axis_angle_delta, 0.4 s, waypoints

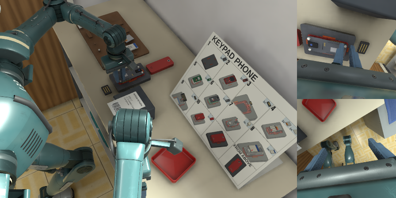R 374 -182 220, 0 0 -100, 0 -100 0, 110. L 389 269 54, 0 0 -100, -96 -29 0, 15. Base. Camera 348 -430 841, 13 58 -80, 98 -21 0

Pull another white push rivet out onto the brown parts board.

right position: 0.0 0.0 0.0
left position: 0.3 0.1 -1.5; rotation: -0.28 -0.77 -0.57 0.1
base: 0.0 0.0 0.0
